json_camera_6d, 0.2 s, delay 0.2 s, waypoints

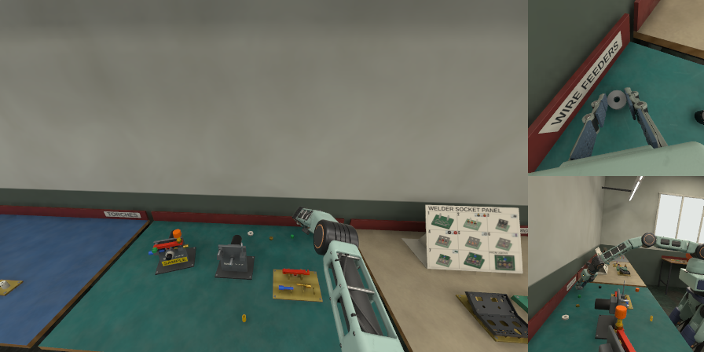R 309 324 1024, 48 50 72, 67 33 -67, 39. Base. Camera 769, 0 -90 -44
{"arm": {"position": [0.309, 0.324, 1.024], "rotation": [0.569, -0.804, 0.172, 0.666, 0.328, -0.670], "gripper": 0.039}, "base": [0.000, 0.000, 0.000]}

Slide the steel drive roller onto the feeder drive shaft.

{"arm": {"position": [0.309, 0.310, 1.017], "rotation": [0.644, -0.753, 0.134, 0.613, 0.402, -0.680], "gripper": 0.027}, "base": [0.000, -0.001, -0.001]}
